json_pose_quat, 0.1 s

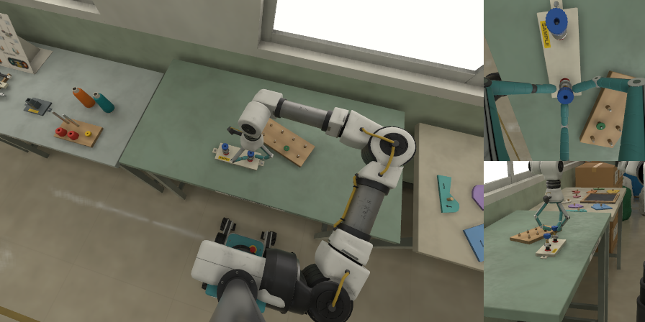R 438 76 947, 0 0 -100, 80 -60 0, 33, tips 0 -23 168, 20 11 167, -20 12 167. Camera 91 11 1807, 35 10 -93, 28 -96 0
{"arm": {"position": [0.438, 0.076, 0.947], "rotation": [0.000, -0.893, -0.450, 0.000], "gripper": 0.033, "thumb": [0.000, -0.023, 0.168], "index": [0.020, 0.011, 0.167], "middle": [-0.020, 0.012, 0.167]}}

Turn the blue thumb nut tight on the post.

{"arm": {"position": [0.439, 0.076, 0.947], "rotation": [0.001, -0.688, -0.725, 0.000], "gripper": 0.034, "index": [0.020, 0.011, 0.168]}}
